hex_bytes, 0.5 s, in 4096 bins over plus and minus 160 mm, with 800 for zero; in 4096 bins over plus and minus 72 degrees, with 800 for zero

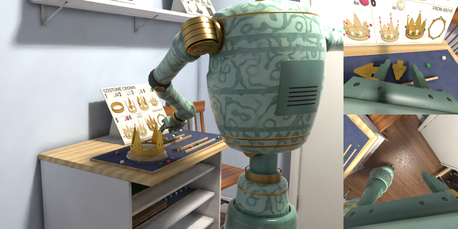R 564 68 1772, 0 100 0, 89 0 46, 110. L -32 384 1779, -48 62 62, 79 0 61, 56. Base. Camera 438, 0 17 99, 100 0 0

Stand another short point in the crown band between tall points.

80080080080080080000075980C93B8008008007DD800800800
